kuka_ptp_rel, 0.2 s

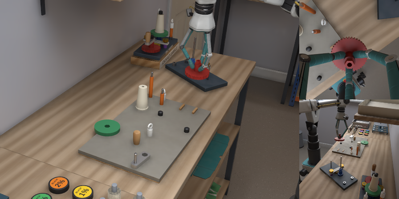R joints 104 68 -89 107 -89 101 15, 469 -327 176, 2 -10 -100, -91 -41 2, 18, tips 0 -15 198, 13 7 199, -14 8 199. Torso joints 317. Base. Camera 60 949 746, 37 -80 -47, -89 -44 6

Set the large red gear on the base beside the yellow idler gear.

PTP_REL {A1 -0.33, A2 4.70, A3 0.94, A4 -3.04, A5 -0.53, A6 0.64, A7 -9.55}
GRIP(3.0)
